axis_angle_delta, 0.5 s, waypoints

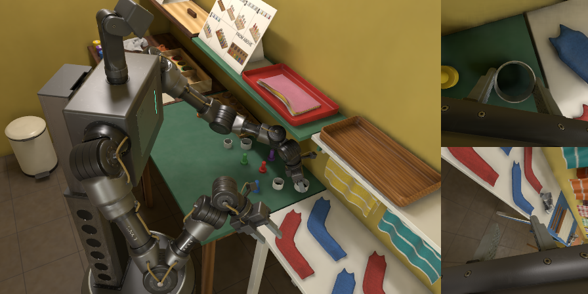R 549 -251 270, 69 -6 -72, 72 -6 69, 50. L 715 220 26, 42 4 -91, 9 -100 0, 59. Base. Camera 435 -893 1155, -6 75 -66, 99 12 5

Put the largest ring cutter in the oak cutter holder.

right position: 0.0 0.0 0.0
left position: -5.9 1.2 6.0; rotation: -0.10 0.01 1.00 2.2; gripper: 5.7
base: 0.0 0.0 0.0
